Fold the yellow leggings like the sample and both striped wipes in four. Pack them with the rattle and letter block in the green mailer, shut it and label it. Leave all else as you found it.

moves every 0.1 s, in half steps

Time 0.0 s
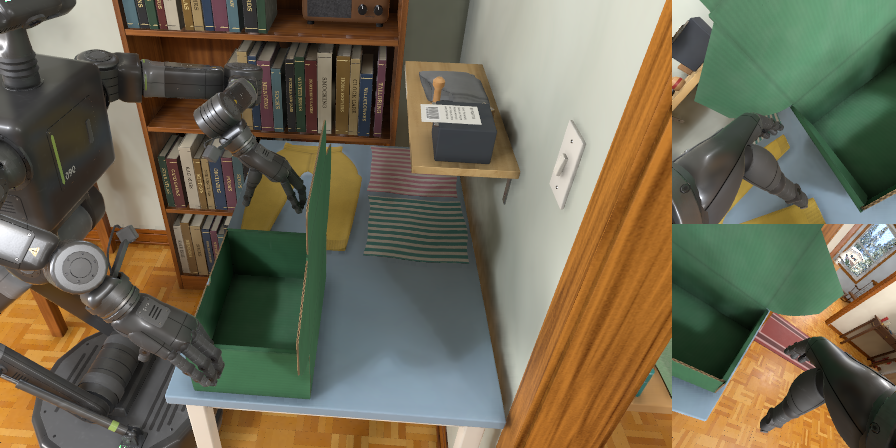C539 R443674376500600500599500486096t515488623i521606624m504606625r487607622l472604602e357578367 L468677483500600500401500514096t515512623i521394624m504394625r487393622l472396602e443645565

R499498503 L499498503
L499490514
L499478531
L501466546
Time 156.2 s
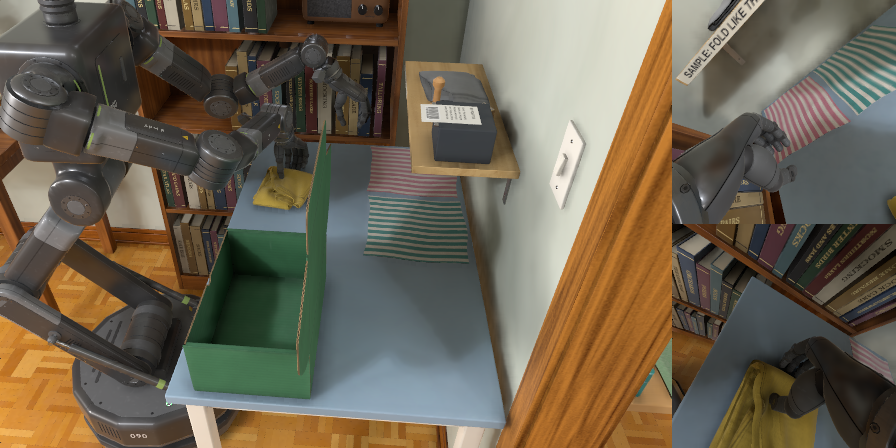C539 R466714574496599486531514594040t515520624i521574625m504575625r488573622l472575609e438650484 L513684591500600500400500506030t515475624i521431625m504430626r487430622l473428609e420670601

R496500493t500504500m500495500r500497500l501497500
R496500493i500496500m500496500r500496500l501496500
R498502492t500504500i500495500m500495500
R498502492t500504500m500495500r500496500l500496500
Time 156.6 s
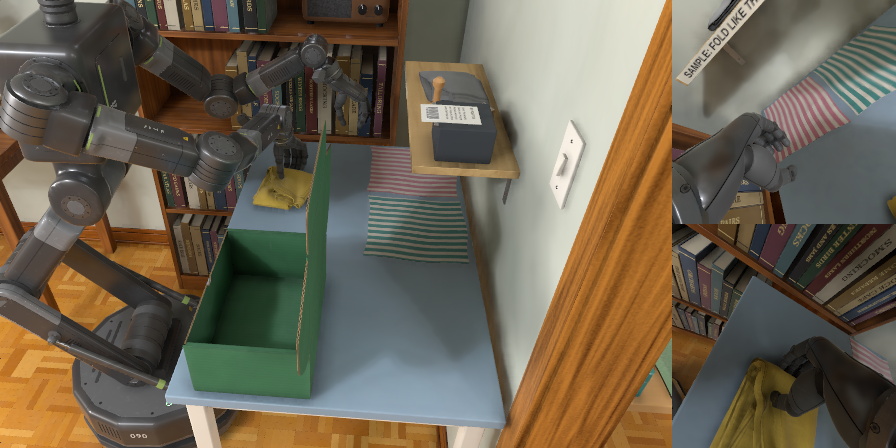C539 R466714573496599487531514594031t515523624i521569625m504569625r488569622l473571609e439651483 L513684591500600500400500506030t515475624i521431625m504430626r487430622l473428609e420670601

R498500492t500504500i500496500m500496500r500497500
R498500492t500504500i500495500m500495500r500496500l500496500
R498502492t500504500
R496502493t500504500i500495500m500495500r500496500l500496500
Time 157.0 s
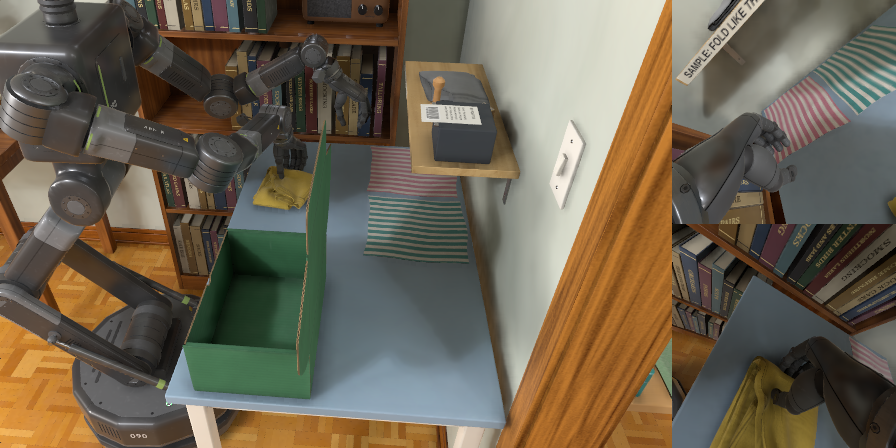C539 R465714572496599487531514594024t515526624i521564625m504564625r488565622l473567609e439651482 L513684591500600500400500506030t515475624i521431625m504430626r487430622l473428609e420670601

R496502493t500505500
R498502492t500505500i500495500m500495500r500495500l500496500
R497504490t500505500m500497500
Rt500506500i500496500m500496500r500495500l500496500
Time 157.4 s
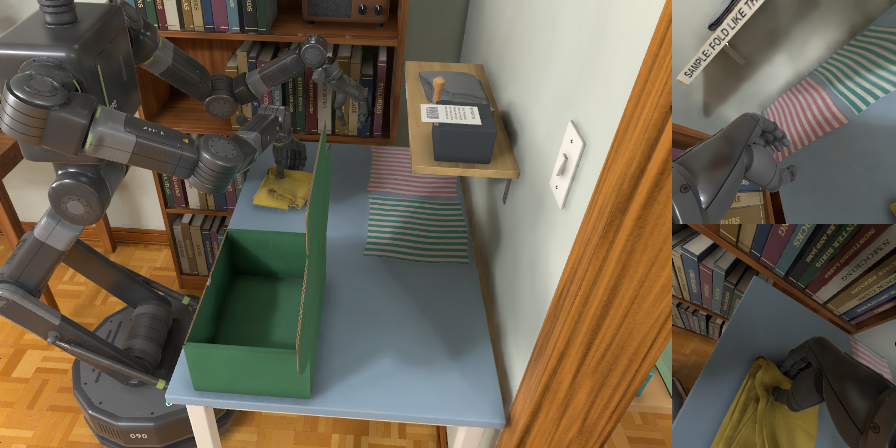C539 R465714572496599487531514594016t515529625i521560626m504560626r488560622l473562609e439651481 L513684591500600500400500506030t515475624i521431625m504430626r487430622l473428609e420670601

R498504492t500506500r500497500l500497500
R498504492t501507500i500494500m500495500r500496500l500495500
R499504489t501502499i500493499m500494499r500495500l500495500
Ri500492499m500493499r500495500l500495500
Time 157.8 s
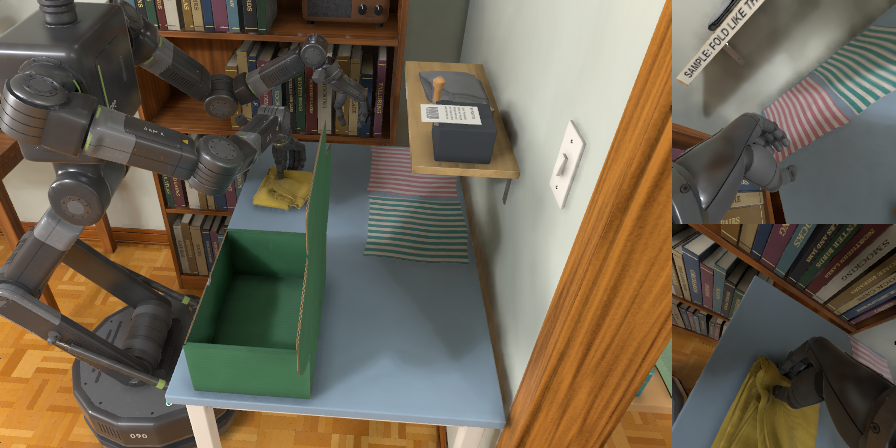C539 R465714571496599487531514594010t514531625i522556626m504556626r487554622l472556609e439651480 L513684591500600500400500506030t515475624i521431625m504430626r487430622l473428609e420670601

Ri499492499m500493499r500494500l500495500
R496504493i499492498m500494499r500494500l500495500
Ri500493498m500493499l500495500
Rt501509498i500494498m500497498
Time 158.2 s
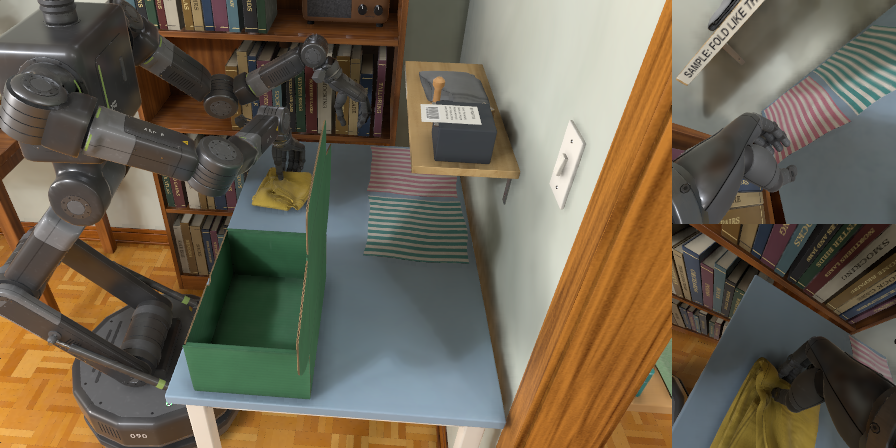C539 R465714570496599487531514594009t514528625i522551626m504551627r487548622l472550609e439651479 L513684591500600500400500506030t515475624i521431625m504430626r487430622l473428609e420670601

Rt502518496i499491497m500496498
Rt503525492i498488495m501494496
Rt503525492i498487494
Ri498486494m501493496
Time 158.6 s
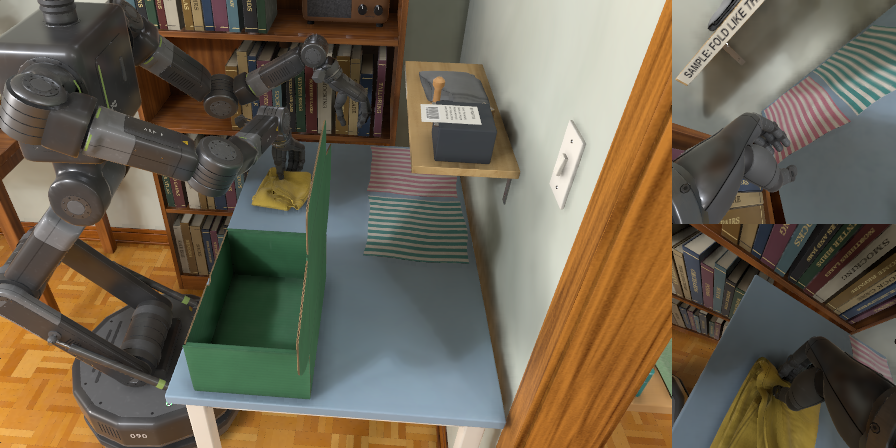C539 R465714570496599487531514594005t514531625i521551626m504552626r487548622l472549609e439651479 L513684591500600500400500506030t515475624i521431625m504430626r487430622l473428609e420670601

hold
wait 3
R499494494502500499500
R500482491503500498500
R500474488
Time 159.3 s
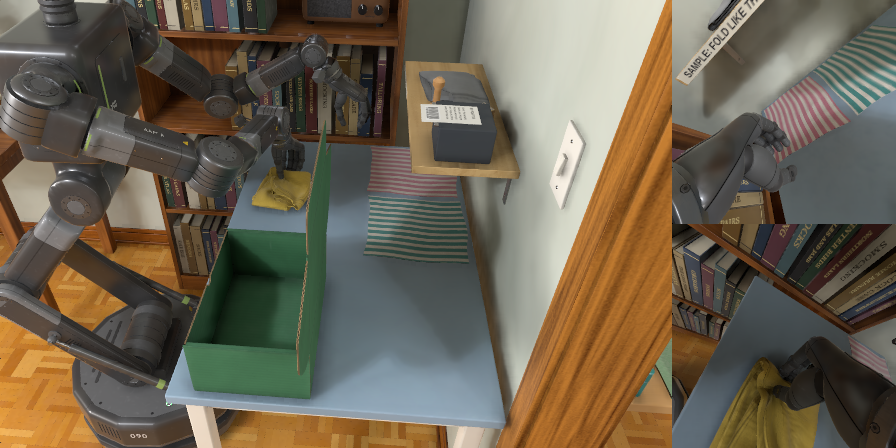C539 R464713570496599488531513594005t514532625i519552626m504551626r487548622l472549609e440651478 L513684591500600500400500506030t515475624i521431625m504430626r487430622l473428609e420670601

R500470491506500499500
R498470492506500499500
R498470492506500499500e511488482
R496468489505500497500m500493497
